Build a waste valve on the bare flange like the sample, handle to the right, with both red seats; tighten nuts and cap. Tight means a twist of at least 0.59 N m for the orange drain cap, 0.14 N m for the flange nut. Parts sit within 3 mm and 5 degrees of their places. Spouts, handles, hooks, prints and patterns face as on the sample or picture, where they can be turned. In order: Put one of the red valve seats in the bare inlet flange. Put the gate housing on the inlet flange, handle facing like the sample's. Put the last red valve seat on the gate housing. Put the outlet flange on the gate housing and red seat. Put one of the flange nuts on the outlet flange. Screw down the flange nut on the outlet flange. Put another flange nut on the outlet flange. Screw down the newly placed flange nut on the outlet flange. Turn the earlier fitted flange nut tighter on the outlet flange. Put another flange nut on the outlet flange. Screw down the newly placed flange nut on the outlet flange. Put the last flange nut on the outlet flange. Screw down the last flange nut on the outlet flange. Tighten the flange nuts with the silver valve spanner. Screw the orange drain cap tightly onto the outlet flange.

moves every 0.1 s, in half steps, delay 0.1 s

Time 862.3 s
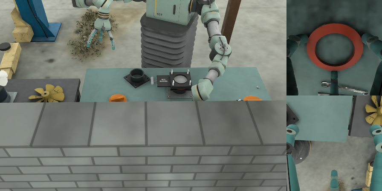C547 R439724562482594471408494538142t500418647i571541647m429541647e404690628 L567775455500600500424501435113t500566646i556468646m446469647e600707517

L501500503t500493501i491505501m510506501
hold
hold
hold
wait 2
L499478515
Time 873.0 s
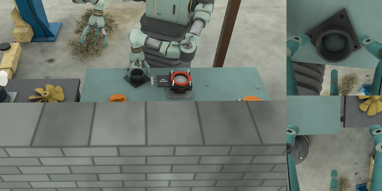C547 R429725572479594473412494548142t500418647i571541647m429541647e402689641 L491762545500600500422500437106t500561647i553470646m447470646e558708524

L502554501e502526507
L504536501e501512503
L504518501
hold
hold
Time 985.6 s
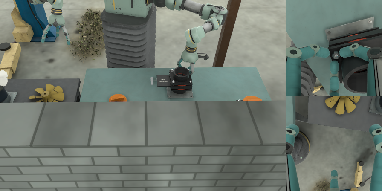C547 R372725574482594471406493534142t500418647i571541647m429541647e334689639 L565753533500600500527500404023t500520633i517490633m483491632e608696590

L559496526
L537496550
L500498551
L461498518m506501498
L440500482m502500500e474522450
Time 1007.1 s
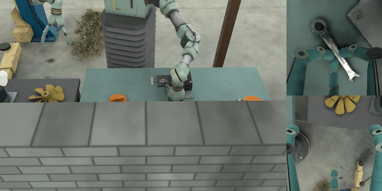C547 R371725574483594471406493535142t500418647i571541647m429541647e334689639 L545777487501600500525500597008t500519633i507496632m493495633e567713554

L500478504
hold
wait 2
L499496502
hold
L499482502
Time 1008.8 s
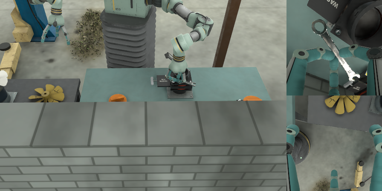C547 R371725574483594471406493535142t500418647i571541647m429541647e334689639 L546740504503600500543499590008t500519633i507496632m493495633e582694560

L507492641506546496500
L507498643506548496500
L507498643506548496500
L507498643506548496500
L507500643506546496500
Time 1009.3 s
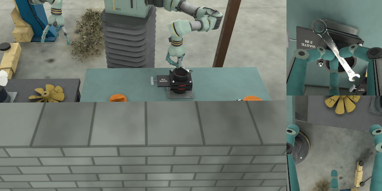C547 R372725574483594471406493535142t500418647i571541647m429541647e334689639 L547739533507600501571495570007t500519633i507496632m493495633e597692574

L507514631506542496500
L505540606505534498500
L502560569504524500500
L501566537
L501552515
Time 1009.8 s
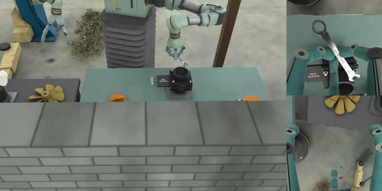C547 R371725574483594471406493535142t500418647i571541647m429541647e334689639 L548746556509600502586491550007t500519633i507496632m493495633e605692585

L500530506
hold
hold
hold
hold
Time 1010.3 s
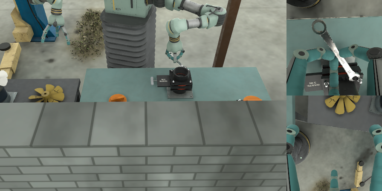C547 R372725574483594471406493535142t500418647i571541647m429541647e334689639 L548751557509600503587491549007t500519633i507496632m493495633e606694586

L502498501
L503500497501500498500
L507500494501498498500
L507502492501498496500
L507502492
L507502492500498496500
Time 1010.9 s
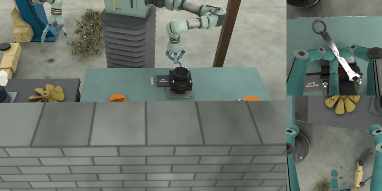C547 R371725574483594471406493535142t500418647i571541647m429541647e334689639 L549752556510599503586490549007t500519633i507496632m493495633e606695586

L510500491
L510500491
L510500491
L499498504
Lt500495497i494503496m504504496
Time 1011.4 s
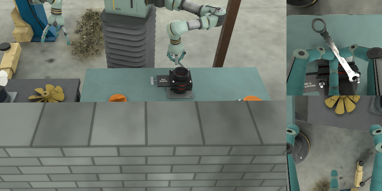C547 R371725574483594471406493535142t500418647i571541647m429541647e334689639 L550753554512599504586488550007t500519633i507496633m494495632e605695586

hold
Lt500493496i493504495m506505495
hold
hold
hold
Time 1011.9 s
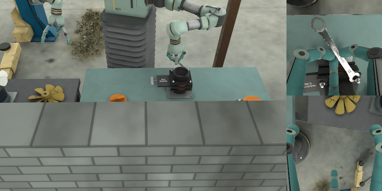C547 R372725574483594471406493534142t500418647i571541647m429541647e334689639 L550753554512599503586488550006t500519634i507496632m495496632e605695585

L494496504508500490500
L491494507515500478500
L484492509522502470500
L484492509521500467500m505504496
L488492508515500476500
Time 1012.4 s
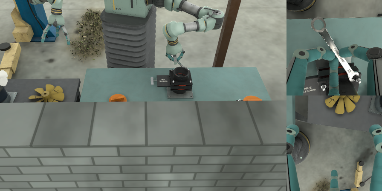C547 R372725574482594471406493535142t500418647i571541647m429541647e334689639 L549752555521597510584477549006t500519634i507496632m495496632e601696579

hold
hold
hold
hold
L500498500
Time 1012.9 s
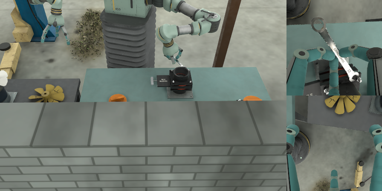C547 R371725574483594471406493535142t500418647i571541647m429541647e334689639 L548751556531594517581465547006t500519634i507496632m495496632e595696572

L506500502499506497500e499490497
L517502506498518493500e506482502
L532502516498534493500e516476514
L547500524498550495500e531476533
L558500528499562497500e543476550
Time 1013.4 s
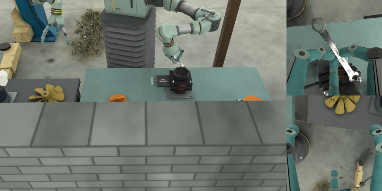C547 R371725574483594471406493535142t500418647i571541647m429541647e334689639 L551752557535593514584463540006t500519634i507496632m495496632e596693573

L567498527501570498500e551482568
L569498521501572498500
L572496514500574500500
L570498507500572500500
L568498500500570500500
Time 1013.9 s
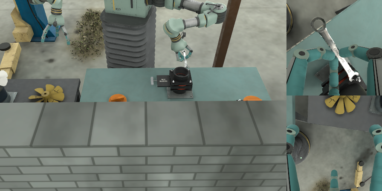C547 R371725574483594471406493535142t500418647i571541647m429541647e334689639 L564752561538592495592462495006t500519634i507496632m495496632e607690588

L560498494498562499500
L548498490498550499500
L531498490499534497500
L517498494501520498500
hold
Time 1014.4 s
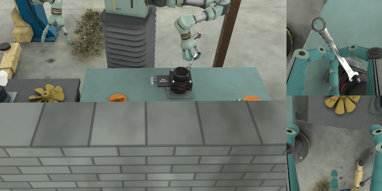C547 R372725574482594471406493535142t500418647i571541647m429541647e334689639 L576753559532592480582462458006t500519634i507496632m495496632e616689609

L501498503500502500500
L499496504
hold
L499496502
L496498499496498499500
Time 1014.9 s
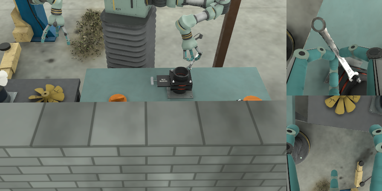C547 R372725574483594471406493534142t500418647i571541647m429541647e334689639 L577753559532592479581462455006t500519634i507496632m495496632e616689610

L494500493495498496500
L490500492495498496500
L491500490497498497500
L493498489
L496498488
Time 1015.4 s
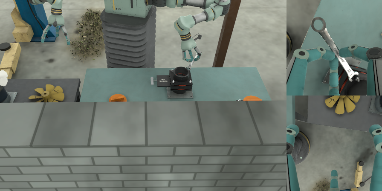C547 R372725574483594471406493535142t500418647i571541647m429541647e334689639 L575753557534591477580459457006t500519634i507496632m495496632e615689607

L496498488
L496498488
L497498490
hold
hold
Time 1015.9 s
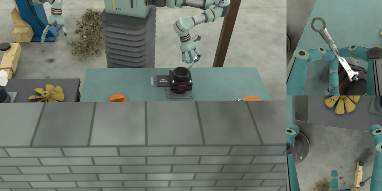C547 R372725574483594471406493535142t500418647i571541647m429541647e334689639 L575753554534591477580459457006t500519634i507496632m495496632e614690604

hold
hold
L504496501498506499500
L509496499498512499500
L512496496500516500500
L512498496500518500500
